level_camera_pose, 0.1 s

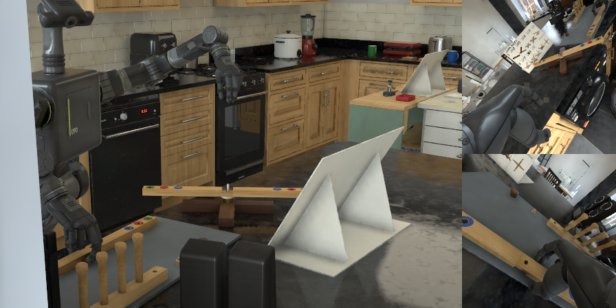R -336 599 1376, 0 100 0, 87 0 -49, 41, tips 15 19 125, 23 75 126, 6 75 126, -10 40 66, -22 39 60. L -15 374 2185, 0 100 -1, -49 1 87, 49, tips 15 -15 124, 24 -79 125, 7 -79 126, -10 -40 66, -21 -39 59. Camera 625, 0 25 97, 100 -1 0
R416650594500600500587500451041t500500500i500500500m500500500r500500500l500500500 L496593796500600499451501587049t500500500i500500500m500500500r500500500l500500500

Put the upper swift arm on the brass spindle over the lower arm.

R416650594500600500587500451034t500506500i500493500m500494500r500500499 L496593796500600499451501587050t500501500
